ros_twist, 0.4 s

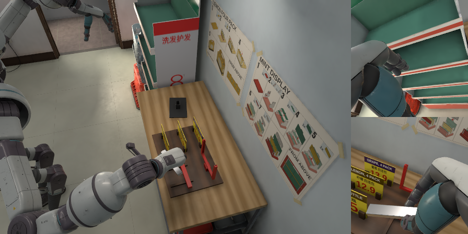R 532 -780 136, 24 28 -93, 94 -30 16, 5, tips 20 38 153, 25 73 155, 9 55 82. L 657 -31 319, 0 0 -100, -100 0 0, 119, tips 21 14 152, 30 -130 154, 6 -130 154. Base. Camera 201 -1204 1005, 42 52 -74, 77 -64 0

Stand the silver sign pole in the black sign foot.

right_twist: {linear: {x: 0.092, y: 0.101, z: 0.140}, angular: {x: -0.59, y: -0.15, z: 0.38}}
right_gripper: {position: 0.000}
right_thumb: {thumb_x: 0.000, thumb_y: 0.000, thumb_z: 0.000}
right_index: {index_x: 0.000, index_y: 0.000, index_z: 0.000}
right_middle: {middle_x: 0.000, middle_y: 0.003, middle_z: -0.002}
left_twist: {linear: {x: 0.000, y: 0.000, z: 0.000}, angular: {x: 0.00, y: 0.00, z: 0.00}}
left_gripper: {position: 0.119}
left_thumb: {thumb_x: 0.000, thumb_y: 0.000, thumb_z: 0.000}
left_index: {index_x: 0.000, index_y: 0.000, index_z: 0.000}
left_middle: {middle_x: 0.000, middle_y: 0.000, middle_z: 0.000}
cmd_vel: {linear: {x: 0.000, y: 0.000}, angular: {z: 0.000}}
